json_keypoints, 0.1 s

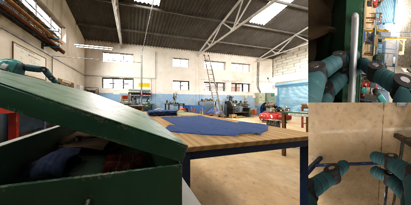R 242 -480 39, 1 0 -100, 0 100 0, 29, tips 0 -23 145, 12 22 147, -12 23 146. L 657 255 270, 31 -92 -25, 0 -26 97, 0, tips 0 6 144, 12 -8 146, -12 -2 147. Base. Head -12 0. Camera 181 -19 203, 98 -21 0, -21 -98 0
{"right": {"points": [240.4, -480.2, 159.3, 241.7, -504.7, 39.4, 241.5, -455.9, 39.3], "thumb": [0.0, -23.5, 145.3], "index": [11.5, 22.3, 146.8], "middle": [-11.5, 22.5, 146.4]}, "left": {"points": [620.5, 365.2, 300.0, 657.4, 252.3, 280.0, 657.4, 257.5, 260.7], "thumb": [0.0, 6.0, 143.6], "index": [11.5, -7.8, 146.1], "middle": [-11.5, -1.8, 146.6]}, "base": [0.0, 0.0, 0.000], "head": [-0.211, 0.000]}

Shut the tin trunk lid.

{"right": {"points": [240.6, -479.9, 159.3, 241.9, -504.3, 39.3, 241.7, -455.8, 39.3], "thumb": [0.0, -22.9, 145.6], "index": [11.5, 22.5, 146.9], "middle": [-11.5, 22.2, 146.5]}, "left": {"points": [620.5, 375.7, 273.7, 657.5, 262.6, 255.2, 657.6, 267.6, 235.8], "thumb": [0.0, 6.0, 143.4], "index": [11.5, -6.9, 145.5], "middle": [-11.5, -0.5, 146.3]}, "base": [-0.1, 0.0, 0.000]}
